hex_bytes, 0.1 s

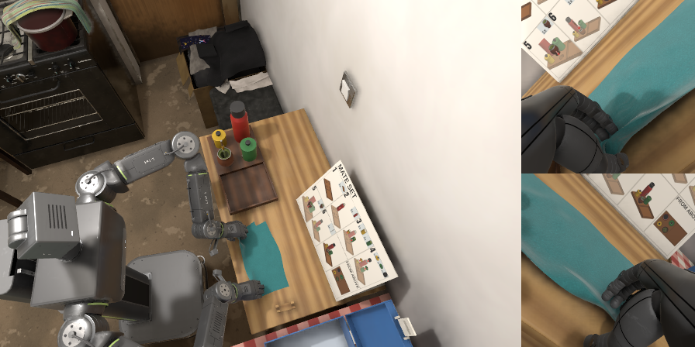R -89 1282 161, 1 100 0, 96 -1 28, 40, tips 13 13 105, 17 65 105, 3 65 105, -10 66 102, -23 67 92. L -139 1274 351, 1 100 1, -96 1 -27, 22, tips 13 -21 105, 17 -55 106, 3 -56 105, -10 -58 102, -23 -58 92. Base. Camera 1300, -4 90 44, 100 4 0

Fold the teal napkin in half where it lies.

7FE80081280080080080C8008008008008008008008008008008008008008008007FE7EF801800800800D5F8007F180080081680080081380080080F8007FF813800800800800
